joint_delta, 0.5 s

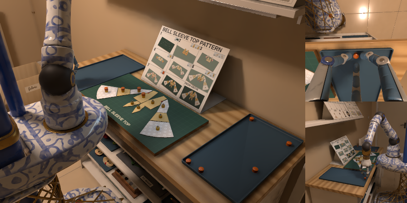R joints -49 35 20 106 -18 42 21, 259 408 54, 1 0 -100, 53 85 0, 25, tips 0 -21 146, 18 10 147, -17 11 147. Torso joints 508. Base. Camera -207 -798 693, 54 63 -55, 76 -65 0

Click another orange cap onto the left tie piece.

R481523489511488467522499t500501500i500500500m500500500 B500500500
